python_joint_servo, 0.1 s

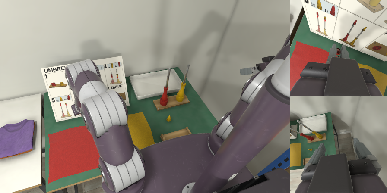R joints 69 7 26 103 64 47 -116, 344 -513 1114, 70 0 -71, 0 -100 0, 94. L joints 11 32 51 78 3 -15 -2, 547 289 861, 55 12 -82, 21 -98 -1, 17. Torso joints 745. Base. Camera -156 227 1680, 63 -26 -74, -33 -94 5
right.servo_j([1.200, 0.116, 0.446, 1.800, 1.117, 0.817, -2.024])
right.gripper.move(0.094)
left.servo_j([0.198, 0.560, 0.882, 1.359, 0.047, -0.265, -0.042])
left.gripper.move(0.017)
torso.move(0.745)
base.move(0.000, 0.000, 0.000)

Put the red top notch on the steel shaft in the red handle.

right.servo_j([1.201, 0.116, 0.446, 1.800, 1.116, 0.818, -2.024])
left.servo_j([0.101, 0.460, 0.885, 1.433, 0.008, -0.239, -0.006])
left.gripper.move(0.000)
